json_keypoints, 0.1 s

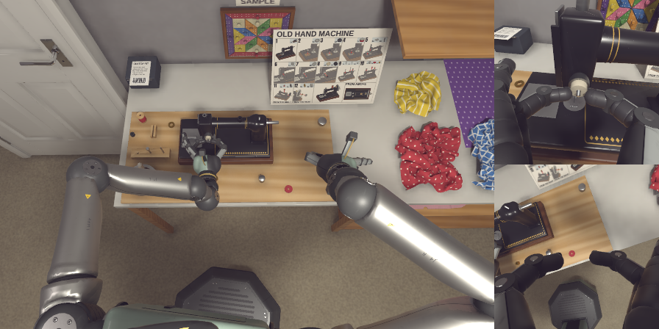R 542 -270 377, 57 0 -82, -13 -99 -9, 28, tips 0 -24 129, 23 99 133, 0 22 131, -23 101 131. L 661 105 145, 96 18 -22, 18 -98 -1, 13, tips 0 18 128, 23 -78 145, 0 -13 131, -23 -86 142. Base. Camera 205 -100 1199, 34 5 -94, 12 -99 -1
{"right": {"points": [473.6, -269.9, 475.9, 544.8, -246.6, 379.1, 538.3, -294.1, 374.9], "thumb": [0.0, -23.8, 128.7], "index": [23.0, 98.7, 132.6], "middle": [0.0, 22.1, 131.1], "ring": [-23.0, 100.7, 130.9]}, "left": {"points": [546.1, 83.2, 171.6, 664.1, 88.4, 144.5, 658.1, 121.0, 144.9], "thumb": [0.0, 18.2, 128.4], "index": [23.0, -77.6, 145.2], "middle": [0.0, -12.7, 130.7], "ring": [-23.0, -86.3, 141.8]}, "base": [0.0, 0.0, 0.000]}

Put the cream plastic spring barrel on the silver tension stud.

{"right": {"points": [473.9, -269.9, 475.7, 545.1, -246.7, 378.9, 538.6, -294.2, 374.7], "thumb": [0.0, -23.6, 128.8], "index": [23.0, 102.9, 128.6], "middle": [0.0, 21.3, 131.1], "ring": [-23.0, 103.1, 128.6]}, "left": {"points": [546.3, 83.1, 171.6, 664.5, 86.6, 144.5, 657.9, 122.6, 144.9], "thumb": [0.0, 20.2, 128.4], "index": [23.0, -77.3, 145.3], "middle": [0.0, -14.3, 130.7], "ring": [-23.0, -85.9, 142.5]}}
